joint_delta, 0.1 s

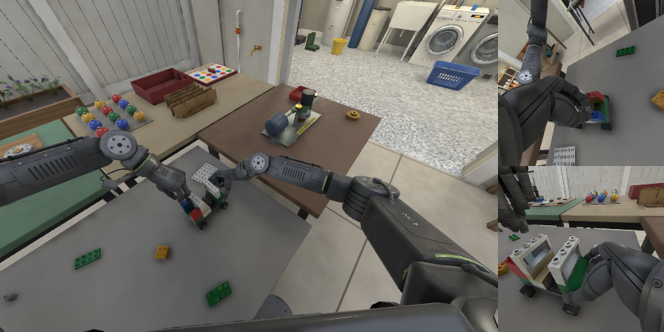R joints 57 23 -78 80 102 -40 6, 477 87 812, -50 50 -71, 71 70 -1, 42, tips 13 1 104, 13 75 105, 5 37 59, -9 34 52, -18 33 47. L joints 83 62 -93 110 117 -64 -67, 415 181 893, 0 0 -100, 27 96 0, 8, tips 13 -28 104, 20 -47 105, 5 -50 106, -8 -36 47, -18 -35 43. Torso joints 676. Base. Head -4 49. Camera 132 -5 1343, 65 -5 -75, -7 -100 0

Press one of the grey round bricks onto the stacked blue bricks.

R500500500500500500500498t500502500i500499500m500500501r500500502l500500501 L500500500500500500500492t501489497i499505498m500507497r500500500l500500500 B500500500
